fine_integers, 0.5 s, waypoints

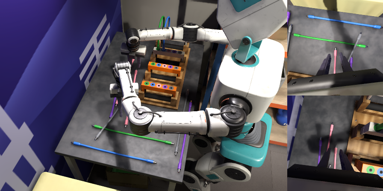R 615 -151 72, 8 -23 -97, -97 -23 -2, 36. L 504 182 73, -11 21 -97, 88 47 0, 36. Base. Camera 111 833 1120, 27 -58 -77, -91 -42 0
61519,-15063,7242,23488,-18576,3077,3631,50414,18162,7296,-15082,-25143,-1829,3632,0,0,0

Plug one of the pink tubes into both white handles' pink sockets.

61239,-15411,7242,23454,-18515,3055,3631,50149,18261,7296,-15080,-25114,-1881,3632,-51,3,-3
